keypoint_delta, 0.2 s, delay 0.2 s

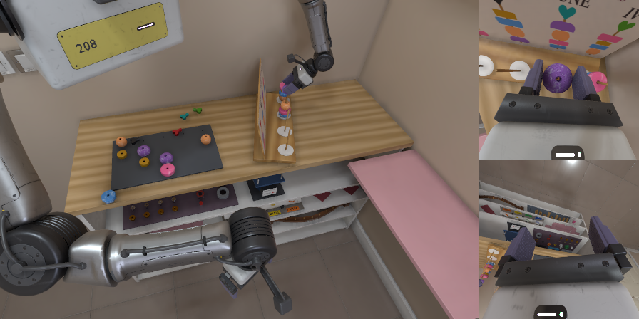R 26 598 195, 0 100 0, -73 0 -69, 94. L 209 663 967, -67 74 5, 7 0 100, 51. Base. Camera 1679, 1 76 65, 100 -1 0

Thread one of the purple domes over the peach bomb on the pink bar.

R500500500 L501511500500500496500500505 B500500500
